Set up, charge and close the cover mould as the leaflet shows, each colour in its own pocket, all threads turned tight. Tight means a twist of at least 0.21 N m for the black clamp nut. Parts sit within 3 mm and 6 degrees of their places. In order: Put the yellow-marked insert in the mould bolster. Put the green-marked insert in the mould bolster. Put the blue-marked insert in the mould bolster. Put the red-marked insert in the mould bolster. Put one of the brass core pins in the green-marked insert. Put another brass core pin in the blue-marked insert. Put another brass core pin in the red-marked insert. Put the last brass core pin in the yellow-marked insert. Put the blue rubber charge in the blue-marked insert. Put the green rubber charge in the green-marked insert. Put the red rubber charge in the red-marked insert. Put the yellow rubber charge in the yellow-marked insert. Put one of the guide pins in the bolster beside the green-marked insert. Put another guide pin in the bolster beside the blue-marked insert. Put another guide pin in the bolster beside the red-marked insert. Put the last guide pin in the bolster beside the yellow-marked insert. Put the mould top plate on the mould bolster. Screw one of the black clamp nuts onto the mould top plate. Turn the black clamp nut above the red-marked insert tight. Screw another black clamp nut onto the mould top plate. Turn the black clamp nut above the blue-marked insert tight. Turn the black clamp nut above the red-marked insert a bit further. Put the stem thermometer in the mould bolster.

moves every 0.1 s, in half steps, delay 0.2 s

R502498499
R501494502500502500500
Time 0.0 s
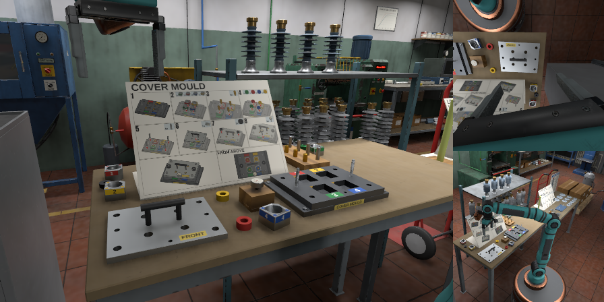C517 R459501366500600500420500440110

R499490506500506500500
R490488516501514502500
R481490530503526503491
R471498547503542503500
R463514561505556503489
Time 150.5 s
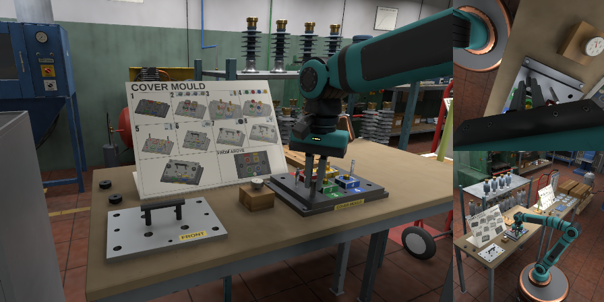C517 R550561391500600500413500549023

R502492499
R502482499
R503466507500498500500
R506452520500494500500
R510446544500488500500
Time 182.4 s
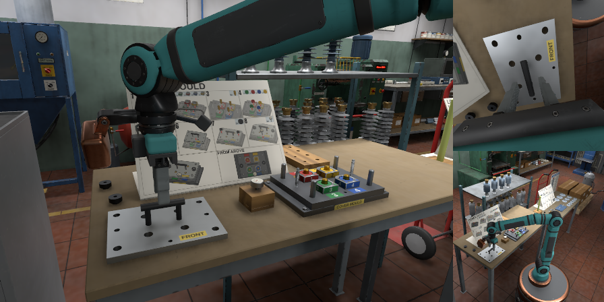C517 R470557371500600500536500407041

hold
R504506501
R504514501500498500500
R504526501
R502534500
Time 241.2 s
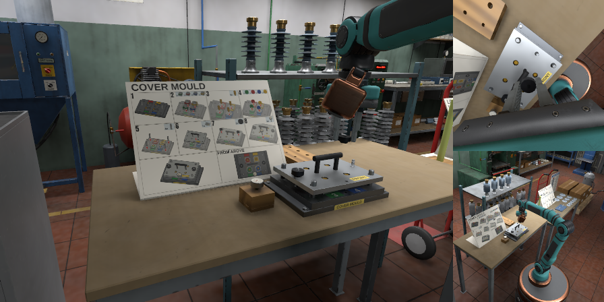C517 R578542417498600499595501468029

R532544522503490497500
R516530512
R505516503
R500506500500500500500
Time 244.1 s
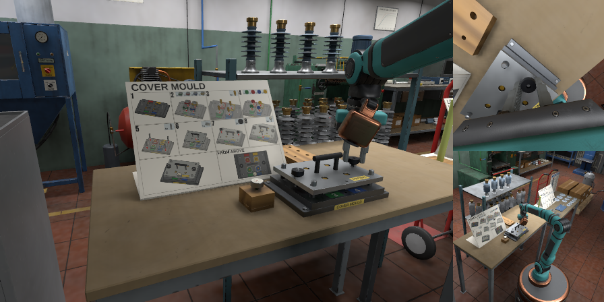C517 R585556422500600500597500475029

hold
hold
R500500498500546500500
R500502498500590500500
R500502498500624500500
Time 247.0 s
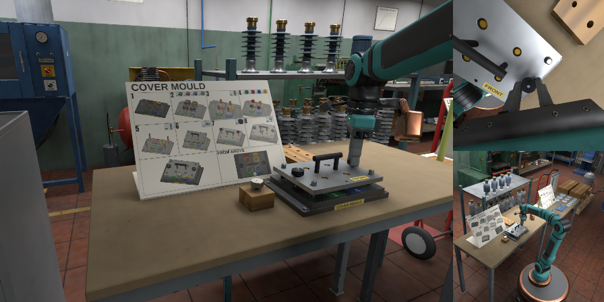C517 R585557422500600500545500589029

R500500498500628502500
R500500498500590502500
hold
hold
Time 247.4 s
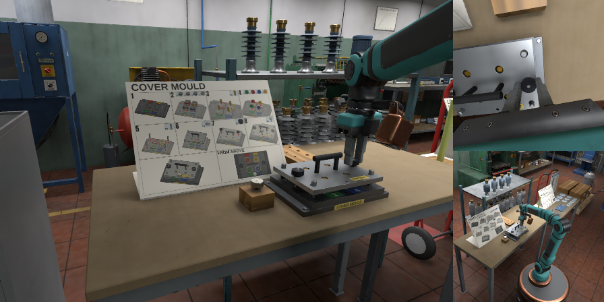C517 R585557422500600500594500535029

hold
hold
R500500498500456500510
R500500498500410500509
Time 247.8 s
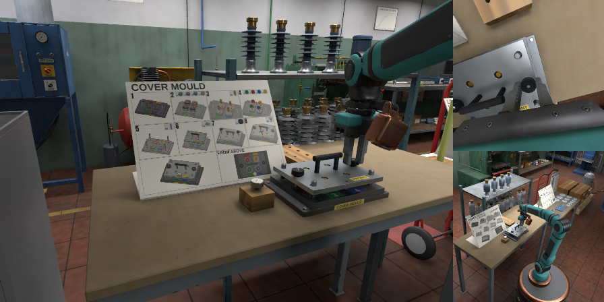C517 R585557422500600500595500530029

R500500498500376500500
R500498498500368500500
R500498498500366500500
R500498498500366500500
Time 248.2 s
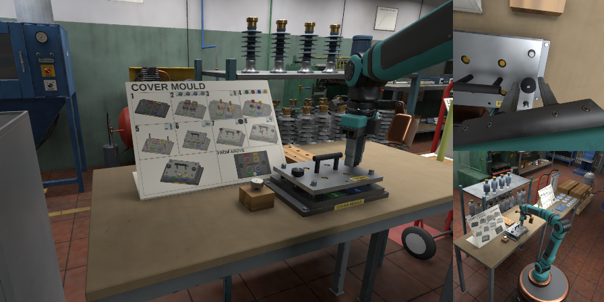C517 R585557422500600500559500580038

R500498498500364500500
R500498498502366500500
R500498498502366500500
R500498498502366500500
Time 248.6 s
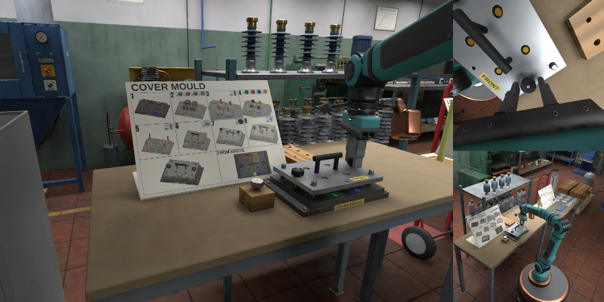C517 R585557422500600500481500598038

R500496498500366500500
R500496498500366500500
R500498498502366500500
R500498498502366500500
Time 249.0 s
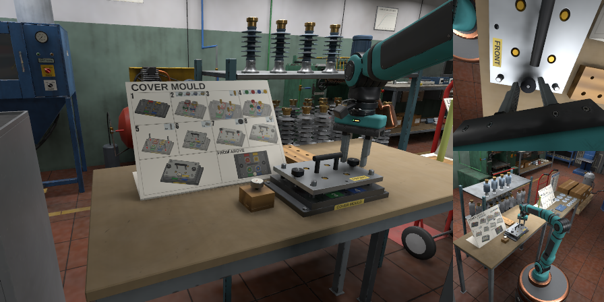C517 R585557422500600499415500553038

R500498498502366500500
R500498498500366500500
R500498498500366500500
R500498498500366500500
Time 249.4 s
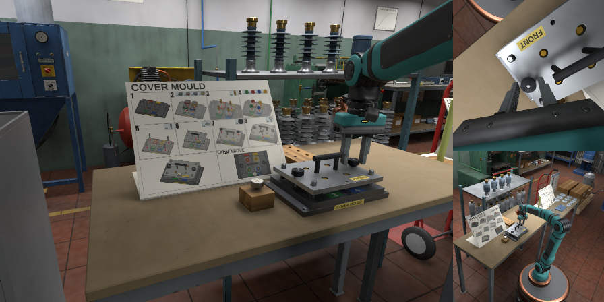C517 R585557422500600500404500473038

R500496498500366502500
R500498498500366502500
R500498498500366500500
R500498498500366500500
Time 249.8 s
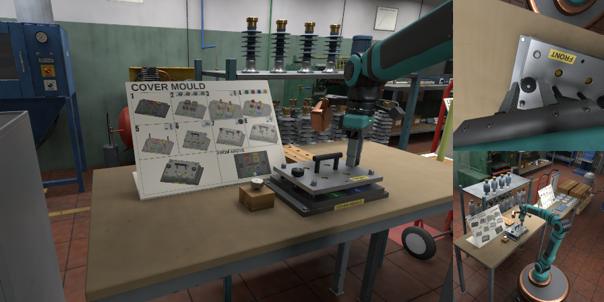C517 R585557422500600500454500411038

R500498498500366500500
R500498498500366500500
R500498498500366500500
R500496498500366500500
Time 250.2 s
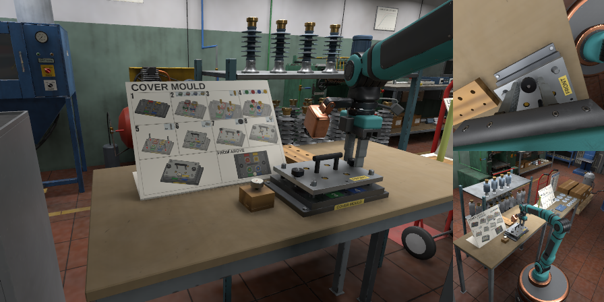C517 R585557422500600500535500406038

R500496498500366500500
R500498498500374500500
R500498498498412500500
R500498498498454500500
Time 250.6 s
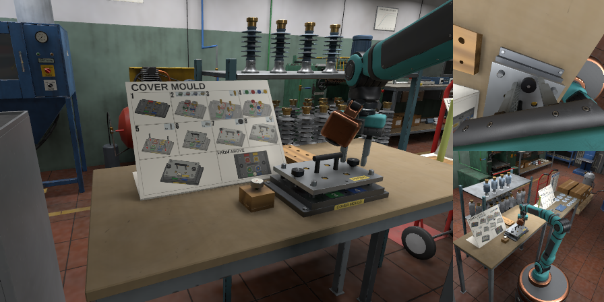C517 R585557422500600501592501461038

hold
hold
hold
R500498498500502500482
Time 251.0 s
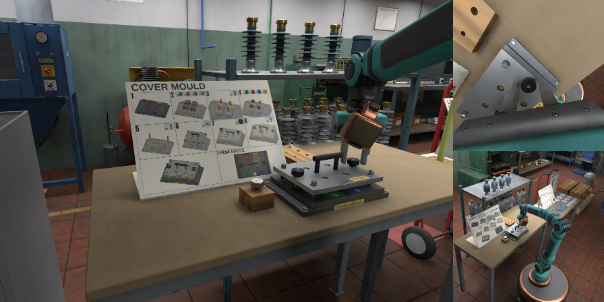C517 R585557422500600500598500480038

hold
hold
hold
R500498498502508500500
R500498498500546500500
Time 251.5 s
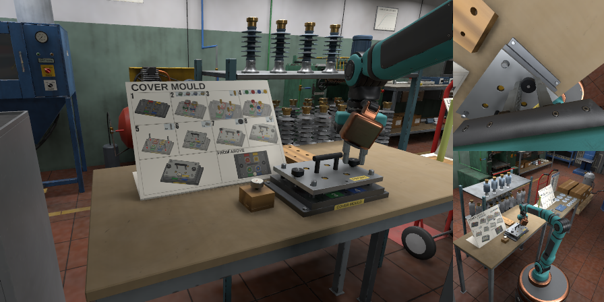C517 R585557422500600500598500480028

R500498498500590500490
R500498498500620500500
R500498498500630500500
R500498498500632500500
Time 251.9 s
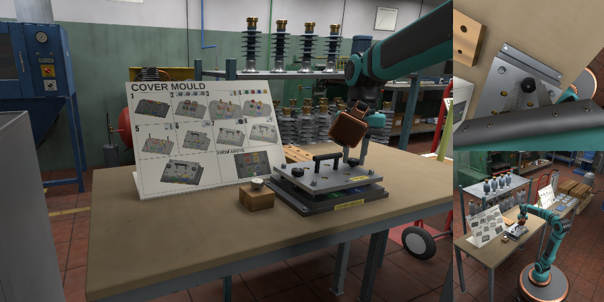C517 R585557422500600500580500440027

R500498498500634500500
R500498498500634500500
R500498498500634500500
R500498498500634500500
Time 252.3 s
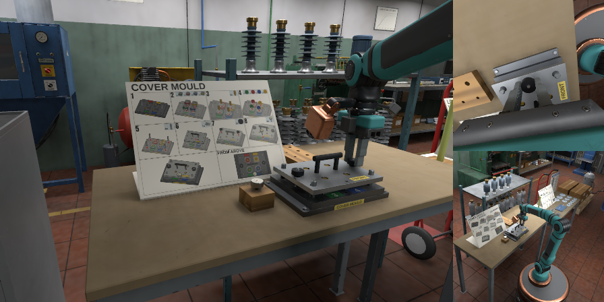C517 R585557422500600500511500401027

R500498498500634500500
R500498498500634500500
R500498500500634500500
R500498500500636500500
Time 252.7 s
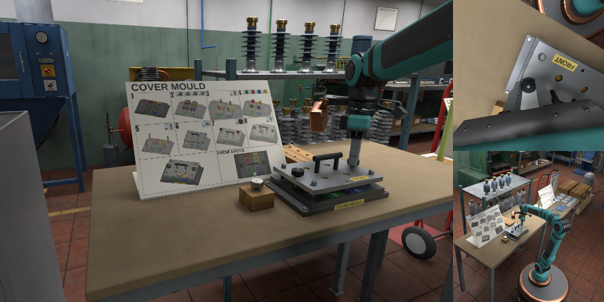C517 R585557422500600500434500424027

R500498500500636500500
R500498500500634500500
R500498500500634500500
R500498500500634500500
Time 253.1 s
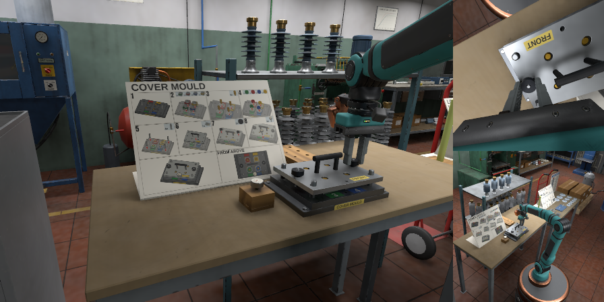C517 R585557422500600500400500497027

R500498500500634500500
R500498500500634500500
R500498500500634500500
R500498500500634500500
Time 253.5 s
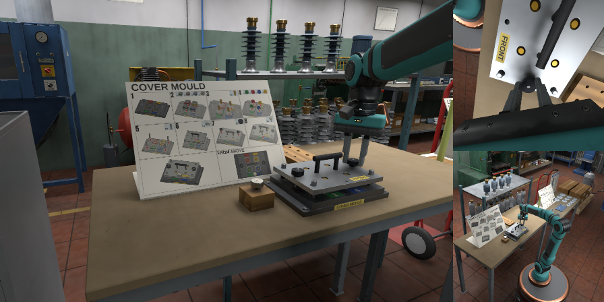C517 R585557422500600500430500572027

R502498500500634500500
R502498499500634500500
R502498499500634500500
R500498498500634500500
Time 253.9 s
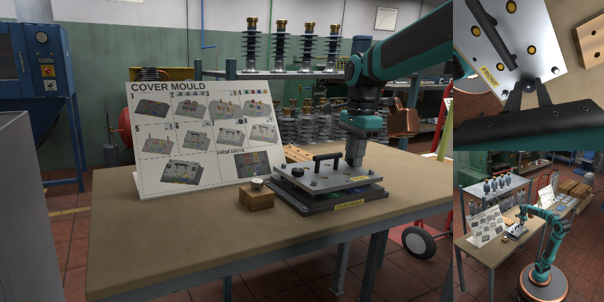C517 R585557422500600500495500600027

R500498498500634500500
R500498498500634502500
R500498498500628502500
R500498498500590502500
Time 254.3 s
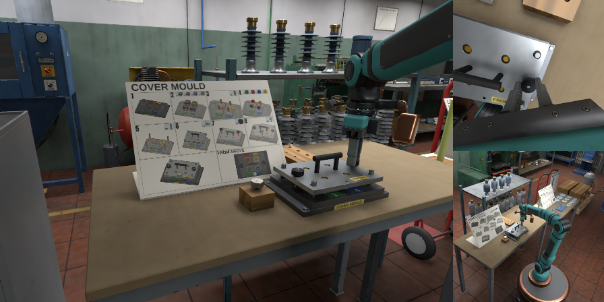C517 R585557422500600500577500564027

hold
hold
hold
hold
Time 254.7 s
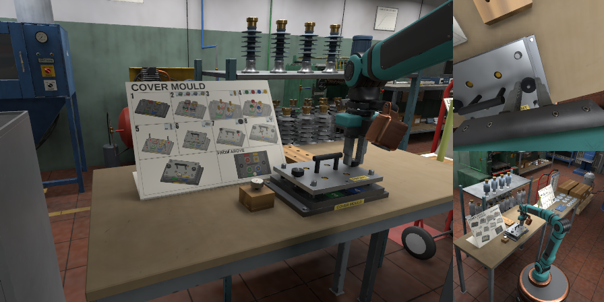C517 R585557422500600500596500530027

R500498498500454500511
R500498498500408500500
R500498498500376500500
R500498498500368502500
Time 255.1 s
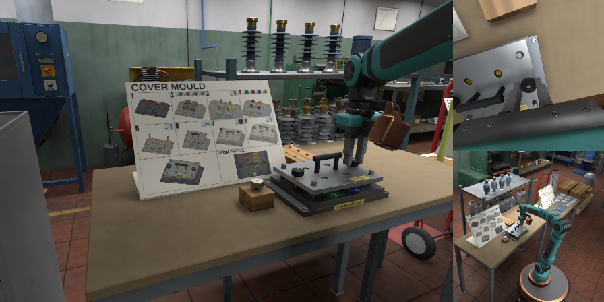C517 R585557422500600500586500551038

R500498498500366500500
R500498498500366500500
R500498498502366500500
R500498498502366500500
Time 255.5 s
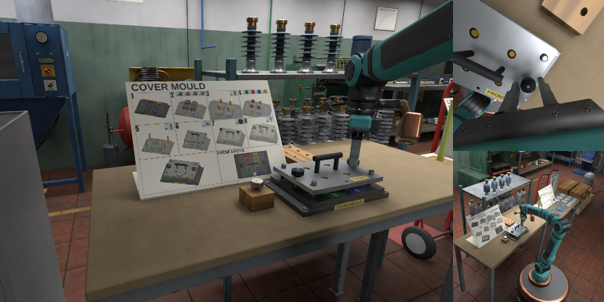C517 R585557422500600500522500598038

R500498498502366500500
R500498498500366500500
R500498498500366500500
R500498498500366500500
